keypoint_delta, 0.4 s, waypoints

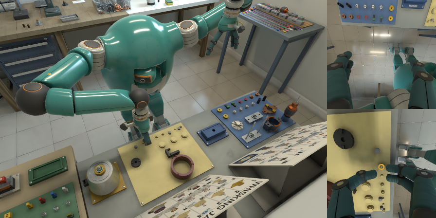R -79 679 473, 0 100 0, -47 0 88, 17, tips 0 -18 129, 12 17 131, -12 17 130. L 273 435 803, 0 100 0, -89 0 -46, 126, tips 0 75 145, 12 -74 147, -12 -74 147. Base. Camera 709, 1 72 69, 100 -1 0

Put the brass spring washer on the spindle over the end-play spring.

R501523497499500500499500500t500500500i500501500m500500500 L500500500500500500500500500 B500500500
